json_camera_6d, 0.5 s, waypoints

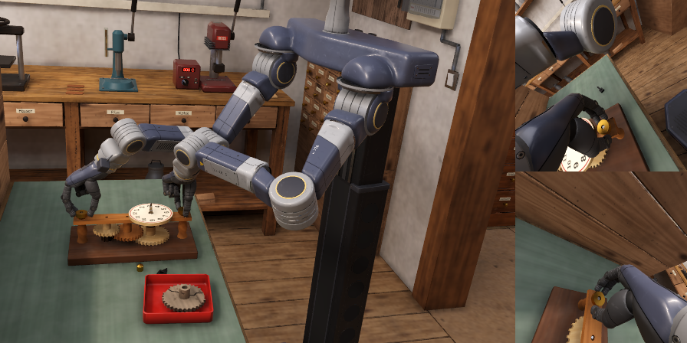R -442 99 1392, -9 92 38, -99 -11 4, 27, tips 15 27 124, 25 68 126, 6 69 126, -10 42 56, -22 42 51. L -195 97 1461, -9 92 37, 36 38 -85, 27, tips 15 -26 124, 25 -67 126, 6 -68 126, -10 -42 56, -22 -42 51. Base. Camera 777, 9 -92 -38
{"right": {"position": [-0.442, 0.099, 1.392], "rotation": [-0.079, 0.375, -0.924, -0.993, -0.113, 0.039], "gripper": 0.027, "thumb": [0.015, 0.027, 0.124], "index": [0.025, 0.068, 0.126], "middle": [0.006, 0.069, 0.126], "ring": [-0.010, 0.042, 0.056], "little": [-0.022, 0.042, 0.051]}, "left": {"position": [-0.195, 0.097, 1.461], "rotation": [0.929, -0.056, 0.365, 0.358, 0.378, -0.854], "gripper": 0.027, "thumb": [0.015, -0.026, 0.124], "index": [0.025, -0.067, 0.126], "middle": [0.006, -0.068, 0.126], "ring": [-0.010, -0.042, 0.056], "little": [-0.022, -0.042, 0.051]}, "base": [0.000, 0.000, 0.000]}

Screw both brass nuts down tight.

{"right": {"position": [-0.443, 0.100, 1.394], "rotation": [0.743, 0.314, -0.591, -0.664, 0.234, -0.711], "gripper": 0.031, "thumb": [0.015, 0.024, 0.124], "index": [0.025, 0.070, 0.126], "middle": [0.006, 0.071, 0.125], "ring": [-0.010, 0.042, 0.059], "little": [-0.022, 0.040, 0.054]}, "left": {"position": [-0.195, 0.097, 1.462], "rotation": [0.278, -0.341, 0.898, 0.957, 0.180, -0.228], "gripper": 0.034, "thumb": [0.015, -0.022, 0.124], "index": [0.024, -0.071, 0.125], "middle": [0.006, -0.070, 0.125], "ring": [-0.010, -0.041, 0.064], "little": [-0.021, -0.038, 0.057]}, "base": [0.000, 0.000, 0.000]}
